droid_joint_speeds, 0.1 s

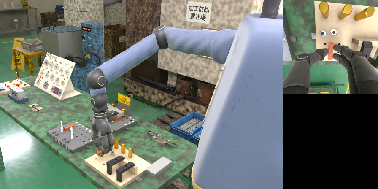R joints 86 37 -110 106 -70 -6 -4, 683 -185 57, -5 1 -100, -95 32 5, 11, tips 0 -17 176, 15 16 178, -15 16 178. Torso joints 849. Base. Camera 49 773 825, 38 -84 -38, -90 -42 4

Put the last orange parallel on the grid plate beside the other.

[-0.01, -0.03, 0.00, -0.54, 0.04, 0.17, -0.48, 1.00, 0.000, 0.000, 0.000, 0.000, 0.000, 0.000, 0.000, 0.000, 0.000, 0.057, 0.000, 0.000, 0.00]
